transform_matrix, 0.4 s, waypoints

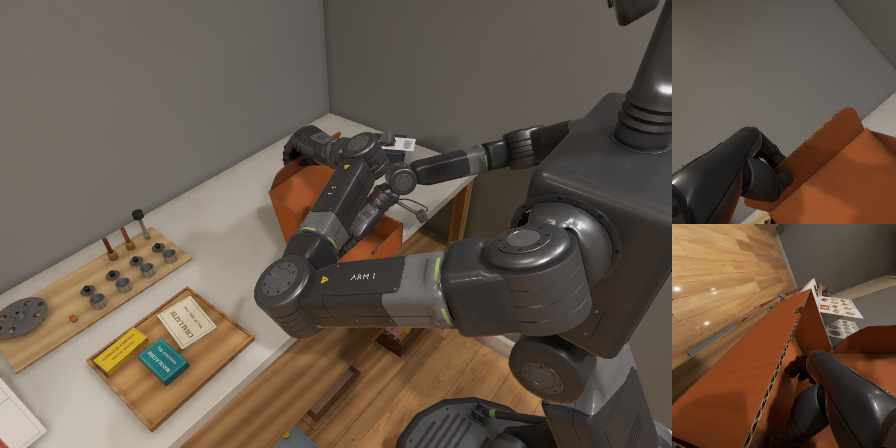R 504 -42 834, 46 6 -89, -6 100 4, 87, tips 9 -4 124, 17 98 125, 4 97 125, -13 99 122, -28 97 106. L 575 31 1102, 61 2 -79, -79 11 -60, 0, tips 15 -42 123, 18 -54 126, 4 -53 125, -13 -51 122, -29 -51 110. Base. Camera -68 613 1639, 53 -56 -64, -75 -66 -5
right matrix: -0.888 -0.060 0.456 0.504 -0.036 0.997 0.063 -0.042 -0.459 0.040 -0.888 0.834; gripper: 0.087; thumb: 0.009 -0.004 0.124; index: 0.017 0.098 0.125; middle: 0.004 0.097 0.125; ring: -0.013 0.099 0.122; little: -0.028 0.097 0.106
left matrix: -0.073 -0.791 0.607 0.575 -0.994 0.105 0.018 0.031 -0.078 -0.602 -0.794 1.102; gripper: 0.000; thumb: 0.015 -0.042 0.123; index: 0.018 -0.054 0.126; middle: 0.004 -0.053 0.125; ring: -0.013 -0.051 0.122; little: -0.029 -0.051 0.110
base: 0.000 0.000 0.000

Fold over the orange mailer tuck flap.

right matrix: -0.896 -0.060 0.440 0.503 -0.045 0.998 0.044 -0.044 -0.441 0.020 -0.897 0.817; gripper: 0.085; thumb: 0.015 -0.003 0.125; index: 0.021 0.096 0.126; little: -0.028 0.098 0.105
left matrix: -0.034 -0.581 0.813 0.573 -0.993 0.108 0.036 0.032 -0.109 -0.807 -0.581 1.069; thumb: 0.019 -0.068 0.110; index: 0.019 -0.034 0.118; middle: 0.005 -0.046 0.121; ring: -0.012 -0.045 0.120; little: -0.027 -0.049 0.109
